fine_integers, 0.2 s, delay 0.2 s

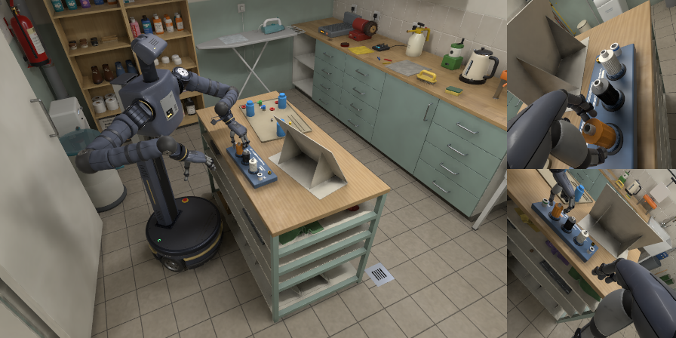R 432 -363 1093, 0 0 -100, 56 83 0, 96, tips 15 -12 123, 21 106 124, 4 106 125, -13 107 122, -28 104 102. L 457 64 944, 1 -3 -100, -97 23 -1, 49, tips 15 -15 125, 24 -79 125, 6 -78 125, -10 -41 60, -22 -40 54. Base. Camera 994 -1260 1930, -26 73 -63, 96 29 -5
43197,-36271,109346,9257,29976,33,9600,1499,-1200,12308,2109,10567,12423,397,10620,12530,-1253,10669,12162,-2814,10436,10223,45729,6395,94382,19470,-24502,397,4852,1488,-1492,12466,2365,-7855,12541,626,-7833,12479,-1031,-4122,6041,-2191,-4014,5430,0,0,0

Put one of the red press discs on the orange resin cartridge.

43185,-36265,109332,9256,29977,34,9600,1493,-1192,12310,2112,10562,12425,393,10616,12531,-1256,10666,12164,-2816,10434,10224,46081,12833,97165,21753,-22551,420,4937,1504,-1391,12466,2356,-7955,12541,622,-7921,12480,-1029,-4074,6432,-2149,-3939,5784,-12,5,2
